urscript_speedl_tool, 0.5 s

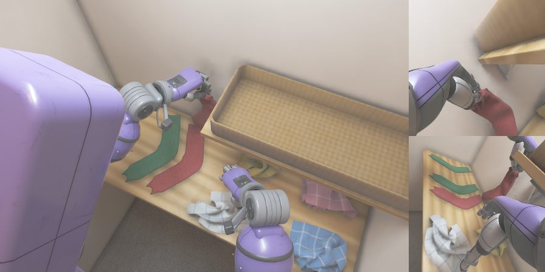R 37 785 259, 0 100 0, -40 0 92, 96, tips 15 -12 123, 21 106 124, 4 107 125, -13 107 122. L -39 692 526, 35 89 30, -66 46 -59, 0, tips 16 -46 121, 21 -58 126, 4 -55 124, -12 -51 122. Base. Camera 1748, -4 87 49, 100 5 0

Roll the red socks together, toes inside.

speedl(in_tool([0.000, 0.000, 0.000, 0.00, 0.00, 0.00]), a=5) # right
rq_move(0) # right
set_thumb([0.000, 0.000, 0.000]) # right
set_index([0.000, 0.000, 0.000]) # right
set_middle([0.000, 0.000, 0.000]) # right
set_ring([0.000, 0.000, 0.000]) # right
speedl(in_tool([0.008, 0.069, 0.013, -0.09, 0.01, 0.04]), a=5) # left
rq_move(255) # left
set_thumb([0.000, 0.000, 0.000]) # left
set_index([0.000, 0.000, 0.000]) # left
set_middle([0.000, 0.000, 0.000]) # left
set_ring([0.000, 0.000, 0.000]) # left
set_base([0.000, 0.000, 0.000])
